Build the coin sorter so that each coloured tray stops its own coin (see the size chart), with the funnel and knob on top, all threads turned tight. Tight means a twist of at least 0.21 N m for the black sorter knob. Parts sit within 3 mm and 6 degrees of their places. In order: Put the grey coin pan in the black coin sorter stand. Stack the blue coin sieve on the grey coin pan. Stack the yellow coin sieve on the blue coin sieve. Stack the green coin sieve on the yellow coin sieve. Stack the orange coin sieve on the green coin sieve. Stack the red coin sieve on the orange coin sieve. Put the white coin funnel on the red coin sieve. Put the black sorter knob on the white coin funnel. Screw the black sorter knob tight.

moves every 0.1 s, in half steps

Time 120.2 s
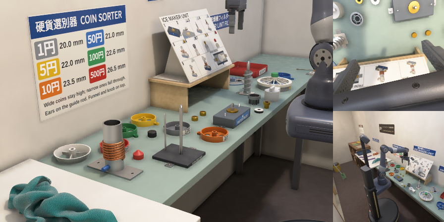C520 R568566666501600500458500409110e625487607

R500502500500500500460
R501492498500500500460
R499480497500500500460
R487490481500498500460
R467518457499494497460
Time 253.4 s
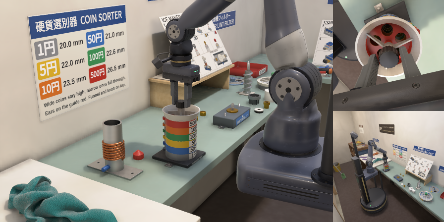C520 R510606551501600500423501564038e561489518

R500500500499388502500
R502502501500388500500
R502502501500390500500
R500502500498388499500
R500502500500388500500
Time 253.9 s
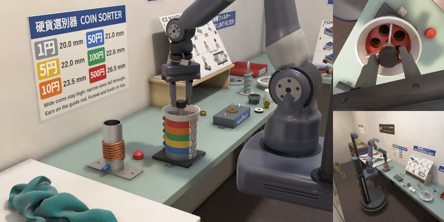C520 R510606551501600500411501454038e561489518

R500502500500388500500
R502502501500386500500
R502502501500388500500
R503502499500390500500
R501502498498388499500
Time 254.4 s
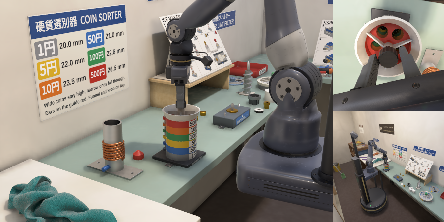C520 R510606551501600500497500400038e561489518

R500502500498388499500
R499502502500386500500
R502502501499388502500
R503502499499388502500
R502502501500388500500
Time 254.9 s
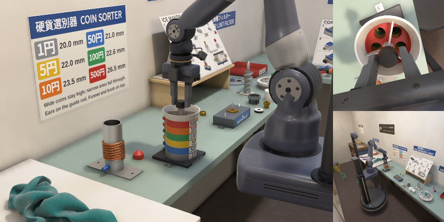C520 R510606551501600499587499450038e561489519

R500502500500388500500
R500502500500388500500
R502500501500386500500
R502500501500396500500
R502502501499436502500
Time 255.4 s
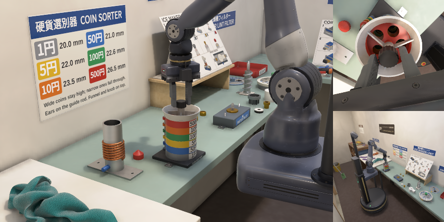C520 R510605551502600500589499546038e561489519

hold
R500502500500498500500
hold
R502502501500508500462
R502502501500544500500
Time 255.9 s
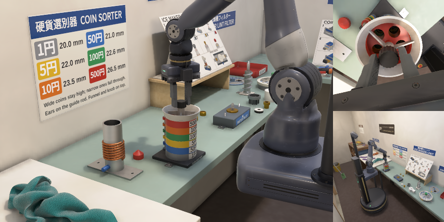C520 R510606551501600499590499543032e561489519

R500502500500582500500
R500502500500598500500
R500502500500600500500
R500502500500602500500
R500502500501604498500
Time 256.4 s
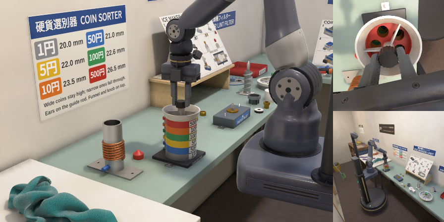C520 R510606551501600499588499452031e561489519

R500502500501604498500
R500502500500602500500
R500502500500604500500
R500502500500604500500
R500502500500604500500
